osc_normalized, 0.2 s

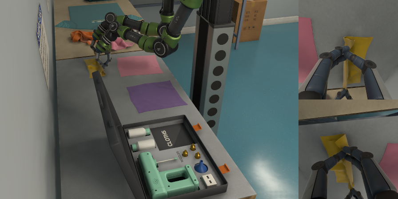R 496 -355 59, 13 1 -99, -99 -7 -13, 0, tips 0 -14 143, 12 -5 144, -12 -4 144. L 489 -169 59, 13 1 -99, 99 6 13, 0, tips 0 -2 142, 12 -5 148, -12 -10 143. Base. Camera 563 1454 884, -18 -81 -56, -98 22 0

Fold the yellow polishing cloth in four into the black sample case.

[-0.096, -0.004, -0.059, 0.008, -0.035, 0.003, 1.00, 0.000, 0.000, 0.000, 0.000, 0.000, 0.000, 0.000, 0.000, 0.000, -0.095, -0.005, -0.064, 0.003, -0.023, 0.000, 1.00, 0.000, 0.000, 0.000, 0.000, 0.000, 0.000, 0.000, 0.000, 0.000, 0.000, 0.000, 0.000]
